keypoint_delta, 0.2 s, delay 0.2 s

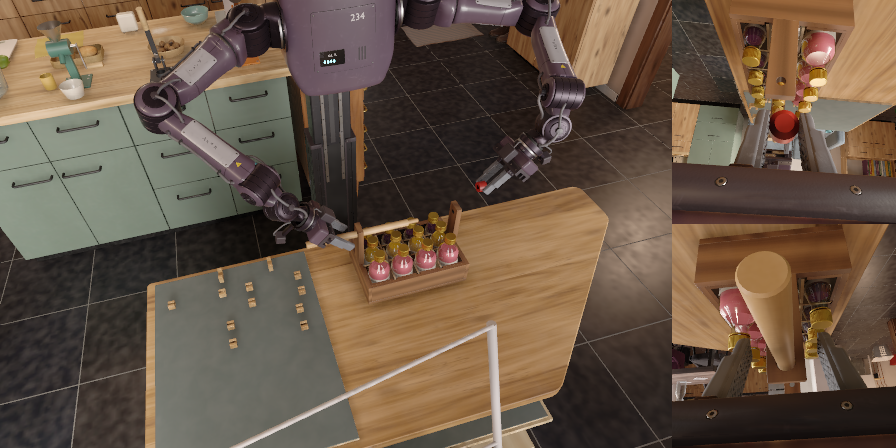R -19 896 838, 68 71 18, -26 0 97, 58. L 340 818 928, -69 70 -18, 26 1 -96, 25. Base. Camera 1070, -3 71 70, 100 5 0

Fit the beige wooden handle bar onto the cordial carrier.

R537497509494506498494506498 L500500500493500524506500476 B500500500
